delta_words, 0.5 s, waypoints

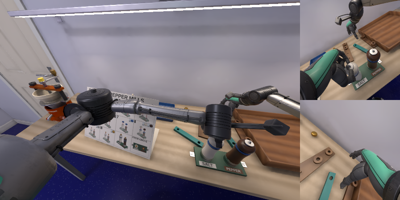R 443 424 435, 1 100 -1, 13 1 99, 96, tips 15 -8 124, 23 102 125, 7 103 126, -10 40 66, -21 39 60. L 253 357 217, 28 95 -12, -38 -1 -93, 11, tips 18 -29 107, 18 -64 108, 6 -45 63, -10 -43 56, -22 -42 51. Base. Camera 509, -1 60 80, 100 2 0

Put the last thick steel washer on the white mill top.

R left 97 down 18 away 62 tipaway 0 close 36t500515500i501476500m500477500r500500499l500500500 L left 3 up 12 away 1 tipaway 0 open 9t499508501i499492500m500501502r500501502l501501501 B500500500
